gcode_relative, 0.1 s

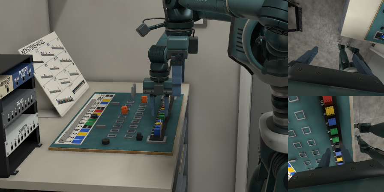R 391 -167 944, 1 0 -100, -100 -4 -1, 35. L 292 297 1181, 0 0 -100, 0 -100 0, 110. Base. Camera 216 1381 1487, 14 -95 -30, -99 -14 -2

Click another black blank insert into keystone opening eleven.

T1 G91 G1 X3.1 Y7.0 Z4.2 A0.0 B-0.1 C9.2 S34.9
